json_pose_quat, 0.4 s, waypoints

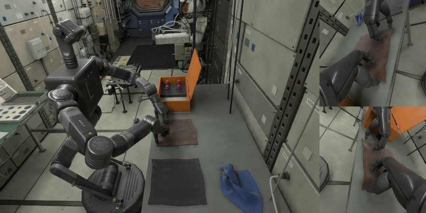R 436 -95 29, 0 0 -100, 40 92 0, 52, tips 15 13 124, 23 80 125, 6 80 125, -10 40 66, -22 39 60. L 436 71 27, 0 0 -100, -69 73 0, 52, tips 15 -13 125, 24 -80 125, 6 -80 125, -10 -40 66, -21 -39 59. Base. Camera 531 -920 797, -8 83 -55, 100 5 -7
{"right": {"position": [0.436, -0.095, 0.029], "rotation": [0.002, -0.202, -0.979, 0.002], "gripper": 0.052, "thumb": [0.015, 0.013, 0.124], "index": [0.023, 0.080, 0.125], "middle": [0.006, 0.080, 0.125], "ring": [-0.010, 0.040, 0.066], "little": [-0.022, 0.039, 0.060]}, "left": {"position": [0.436, 0.071, 0.027], "rotation": [0.001, -0.371, 0.929, 0.002], "gripper": 0.052, "thumb": [0.015, -0.013, 0.125], "index": [0.024, -0.080, 0.125], "middle": [0.006, -0.080, 0.125], "ring": [-0.010, -0.040, 0.066], "little": [-0.021, -0.039, 0.059]}, "base": [0.000, 0.000, 0.000]}

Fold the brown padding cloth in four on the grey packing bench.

{"right": {"position": [0.450, -0.103, 0.084], "rotation": [0.006, -0.260, -0.966, -0.003], "ring": [-0.010, 0.040, 0.065], "little": [-0.021, 0.039, 0.060]}, "left": {"position": [0.444, 0.076, 0.074], "rotation": [0.004, -0.375, 0.927, 0.005], "thumb": [0.015, -0.012, 0.124], "middle": [0.006, -0.081, 0.126]}}
